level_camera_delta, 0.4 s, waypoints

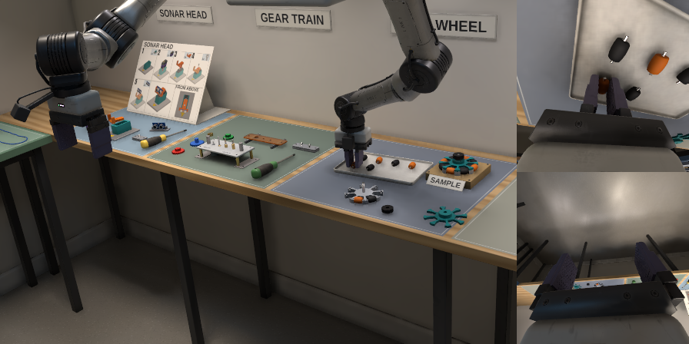R -371 396 1135, 0 100 0, -79 0 62, 94. L 199 757 1769, 0 100 0, 88 0 -48, 17. Base. Camera 1600, -4 39 92, 99 11 0

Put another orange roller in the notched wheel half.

L502472491502500503496 B500500500
